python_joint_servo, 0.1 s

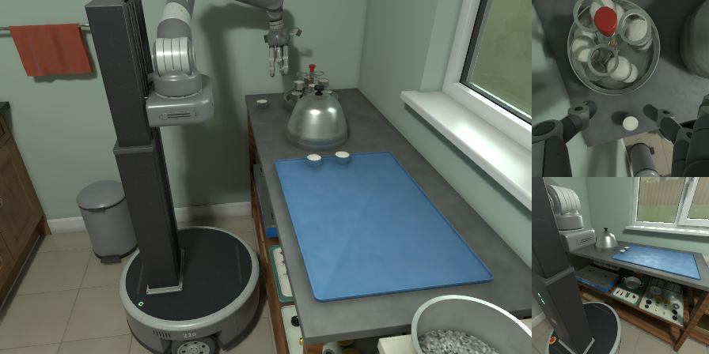R joints -89 59 -62 82 26 73 112, 496 489 969, 18 -5 -98, -33 -94 -1, 73, tips 0 -49 176, 30 123 159, 0 47 178, -30 125 157. Torso joints 782. Base. Camera 178 -1257 1508, 11 84 -54, 99 -14 -2
arm.servo_j([-1.546, 1.035, -1.082, 1.438, 0.457, 1.278, 1.957])
arm.gripper.move(0.073)
arm.move_thumb(0.000, -0.049, 0.176)
arm.move_index(0.030, 0.123, 0.159)
arm.move_middle(0.000, 0.047, 0.178)
arm.move_ring(-0.030, 0.125, 0.157)
torso.move(0.782)
base.move(0.000, 0.000, 0.000)

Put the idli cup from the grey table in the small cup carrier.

arm.servo_j([-1.681, 0.999, -1.051, 1.644, 0.567, 1.005, 1.804])
arm.gripper.move(0.074)
arm.move_index(0.030, 0.125, 0.156)
